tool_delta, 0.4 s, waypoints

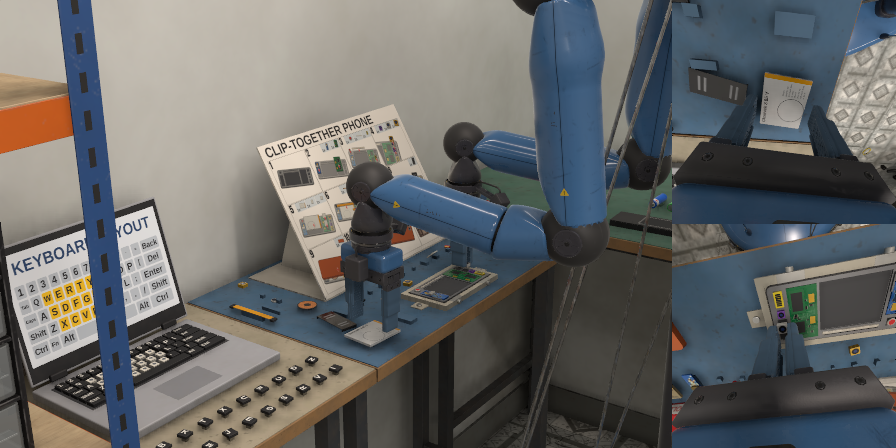R 219 671 1698, 0 100 0, -61 0 -79, 11. L 41 666 1438, 0 100 0, 72 0 -70, 65. Base. Camera 706, -1 33 94, 100 3 0

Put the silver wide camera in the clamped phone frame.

R500500506500500502497 L500500500 B500500500
